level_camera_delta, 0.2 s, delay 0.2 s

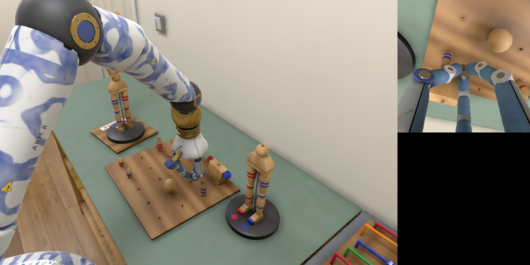R -21 544 594, 5 100 7, -50 -4 86, 7, tips 0 -12 146, 10 5 146, -10 6 146. Base. Camera 624, 0 56 83, 100 1 0

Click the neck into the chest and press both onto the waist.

R544476529500534500504t500520488i475486481m524486482 B500500500
